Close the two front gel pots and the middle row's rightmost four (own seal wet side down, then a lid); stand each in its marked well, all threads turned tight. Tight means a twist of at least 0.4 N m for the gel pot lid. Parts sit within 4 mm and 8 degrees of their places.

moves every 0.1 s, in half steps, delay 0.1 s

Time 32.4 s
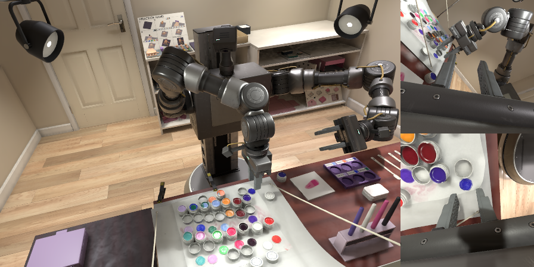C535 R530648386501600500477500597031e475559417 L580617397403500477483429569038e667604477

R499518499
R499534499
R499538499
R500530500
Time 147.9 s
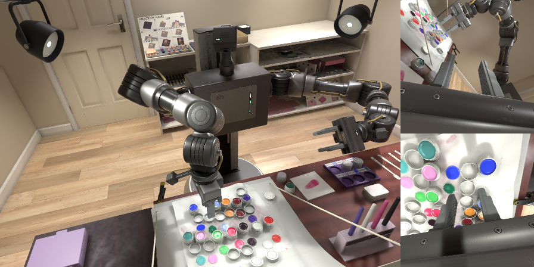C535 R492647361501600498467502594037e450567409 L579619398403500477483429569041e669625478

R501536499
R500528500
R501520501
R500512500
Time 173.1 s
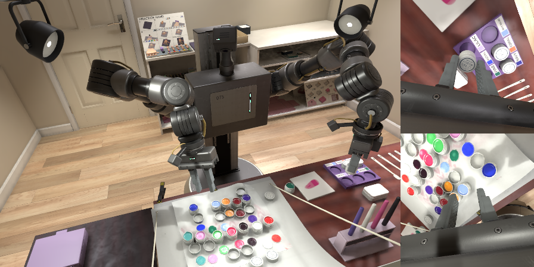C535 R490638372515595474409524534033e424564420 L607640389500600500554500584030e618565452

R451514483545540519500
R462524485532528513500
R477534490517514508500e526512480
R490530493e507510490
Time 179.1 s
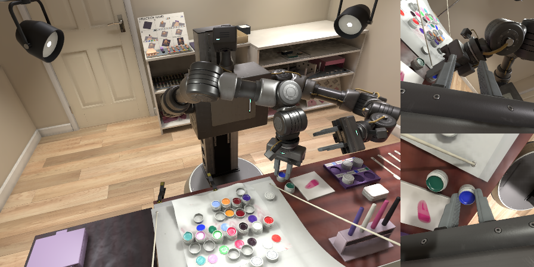C535 R556653398500600500420500559026e496570415 L579618398403500476483429569037e667636476

hold
L500500500
hold
hold
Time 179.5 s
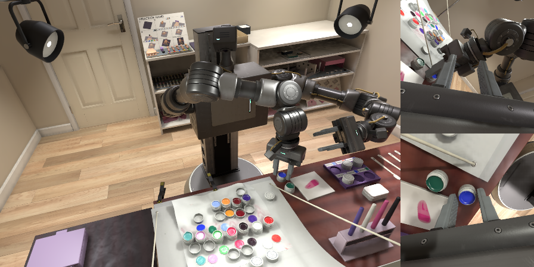C535 R556654398500600500420500559034e496570415 L579619398403500477483429569037e667636476

R500486500
R499470499
R500448500e500468527
R496438499
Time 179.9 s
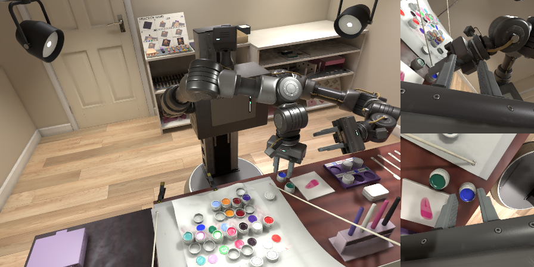C535 R556650398500600500420500559034e496569417 L579619398403500476483429569037e667636476

R472454486
R446480467500498500500
R421498453500484500500
R411500446500468500496
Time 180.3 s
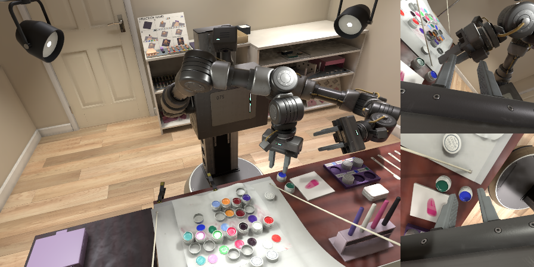C535 R549642394500600500419500558034e491563419 L579619398403500476483429569037e667636476

R407500445500458500500
R405500444500454500500
R407500442499454501500e439484499
R407498442499454501500e443486500
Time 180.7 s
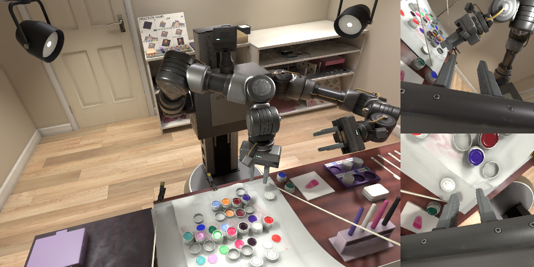C535 R530642383501600500405500532030e477561415 L579619398403500476483429569037e667636476

R405498444500454500500e442498493
R405500444500454500500e440512483
R404500442500454500500e444514484
R405498444499454501500e450514487
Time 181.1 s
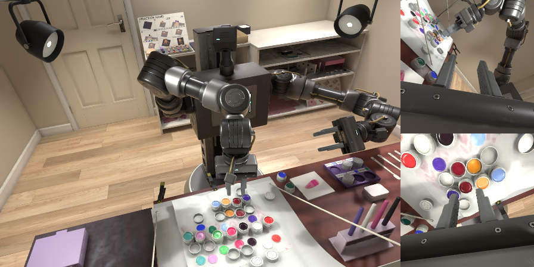C535 R511642371501600500400501500030e465561414 L579619398403501476483429569037e667636476

R408498446499456501500e458514489
R414502449499458501500
R424508453500468500500
R440516462500480500500e475522486
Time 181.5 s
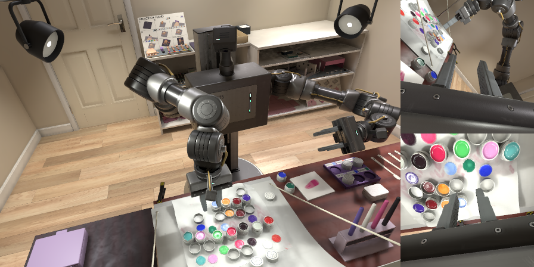C535 R493642360500600500404500470030e456564411 L579619398403501476483429569037e667636476

R462528476e476528481
R481534488
R493522496
hold
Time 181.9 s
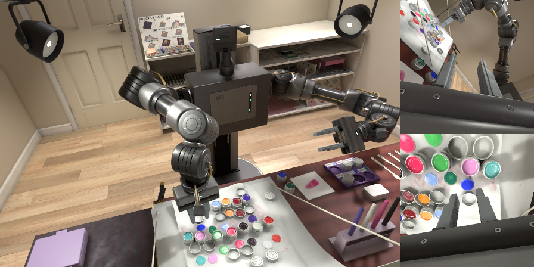C535 R486648355500600500406500465030e451568408 L579619397403501476483429569037e667636476

hold
hold
hold
R500518503500512500500
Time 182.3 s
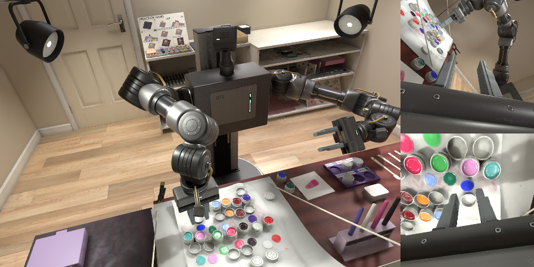C535 R486648355500600500406500465030e451568408 L579619398403500476483429569037e667636476

R499534504500522500500
R497540503500518500500
R497530500
R500520503
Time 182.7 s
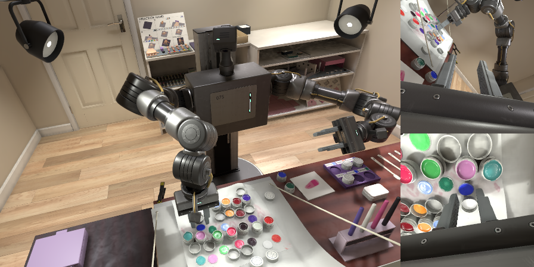C535 R486654356500600500403500475030e449572406 L579619397403501476483429569037e667636476

R501512501
R500508500
hold
hold
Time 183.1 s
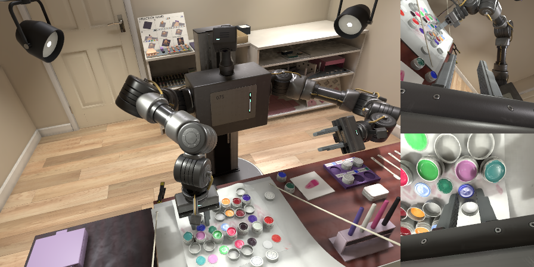C535 R486656356500600500403500475030e448573405 L579618398403500476483429569037e667636476

R500504500500500500493
hold
hold
hold
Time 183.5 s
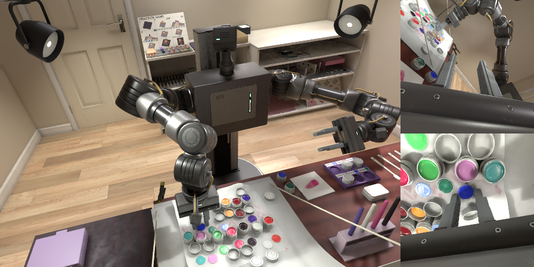C535 R486656356500600500403500475026e448573405 L579619398403500476483429569037e667636476

hold
hold
R499500499 L476500494
R499496499 L451500488
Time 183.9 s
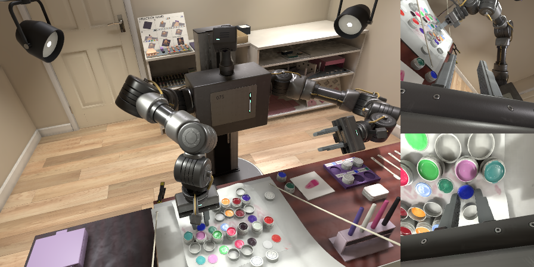C535 R486656356500600500403500475026e448573405 L579619398403500476483429569037e667636476

R499490499 L440500486
R500484500 L444500487
R501472501 L454500491e482502473
R500460500 L464500492e486498479
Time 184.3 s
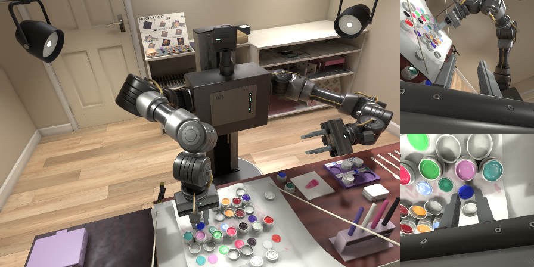C535 R486654356500600500403500475026e448572406 L568619395403501477483429569037e663638469

R499450501 L480498495e492500490
R504444504501500499500 Le497498494
R525440514508504491500
R548440527517508481500
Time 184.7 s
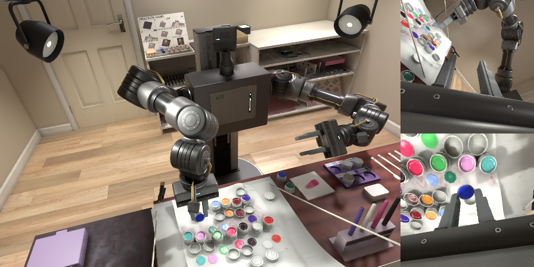C535 R486644356501600501403501475026e450568409 L564618394403501477483429569037e661637466

R571444543529514465500
R588448555542520451500e480514492 L499500501
R598456562548524444500e451536483
R604462564550524442500
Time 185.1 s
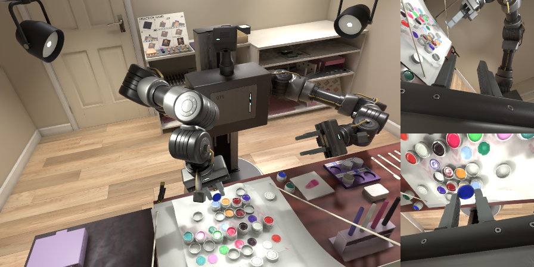C535 R501632366528594521405530490026e451567409 L564618394403500476483429569037e661637467

R605468566550522442500
R604468564549524440500
R601468562549524440500
R598466556548526441500
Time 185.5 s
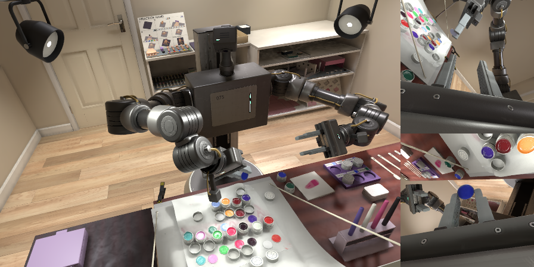C535 R523626379565564541425563520026e436586401 L564619394403501476483429569037e661637467

R597464553548524441500
R596464549547524443500
R587470538544522448500
R578476530539520454500 L500500500
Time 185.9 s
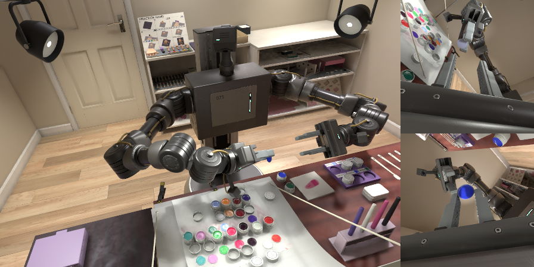C535 R543619390588522542457574552026e428621396 L564619394403501476483429569037e661637467

R563484520527514468500
R547492513513508482500
R529496507
hold
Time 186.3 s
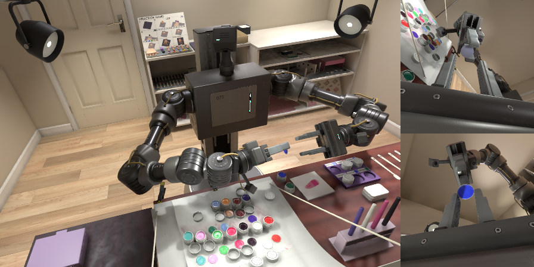C535 R554617393593499537475571566026e434640396 L564619394403501477483429569037e661637466

hold
hold
hold
L476500494501506496500
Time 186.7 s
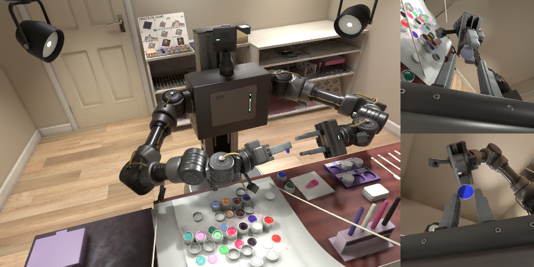C535 R555617393593498536475571566026e435641396 L564619394403500477483429569037e661637466

L453500490502512491500
L447498487
L460500491501504496500
L481500497
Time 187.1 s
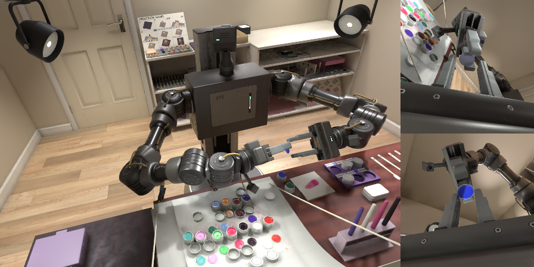C535 R555617393593498536476571566026e435641396 L556618392402505482484429569037e657635460

L494500500
hold
L500500500500500500487
hold
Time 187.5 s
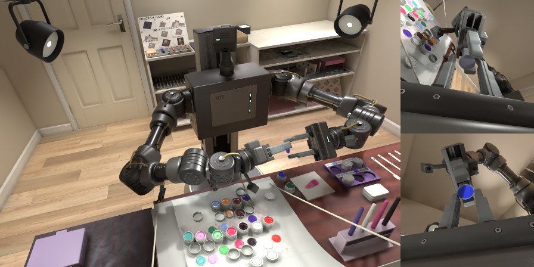C535 R555617393593498536475571566026e435641396 L554619392402505482484429569037e655635458

hold
hold
hold
hold
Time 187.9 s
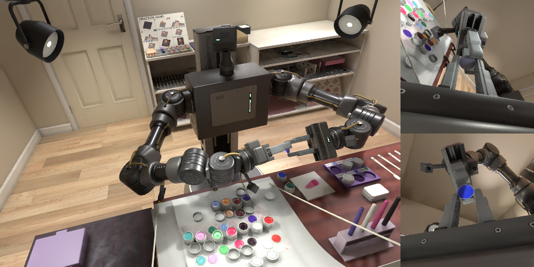C535 R555617394593498536475571566026e435641396 L554619392402505482484429569026e655635458

R500500500500500500516
hold
hold
hold
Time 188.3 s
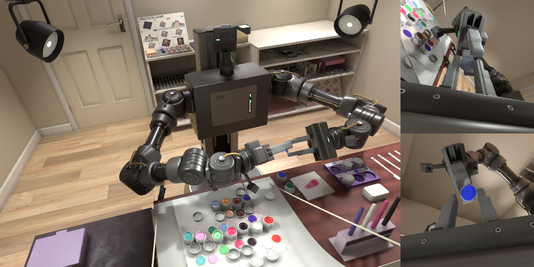C535 R555617393593498536475571566041e435641396 L554619392402505482484429569024e655635458

hold
hold
hold
hold
